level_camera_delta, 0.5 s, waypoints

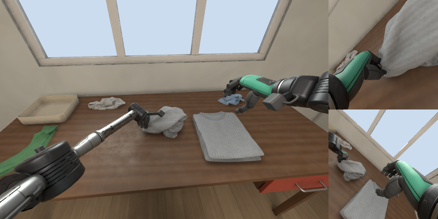R 232 255 374, -14 90 40, -32 -43 85, 52, tips 15 13 124, 21 80 126, 4 80 125, -12 81 122, -28 83 109. L -99 554 553, -1 100 0, 1 0 -100, 0, tips 14 -46 124, 23 -56 127, 4 -44 124, -13 -47 122, -28 -49 109. Base. Head -5 35. Camera 1400, 0 61 79, 100 0 0

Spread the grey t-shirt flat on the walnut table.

R500500500t500500500i500500500m500500500r500500500l499499501 L486435486502500500500t507461475i496527487m502509494r500500500l500499500 B500500500 E500501
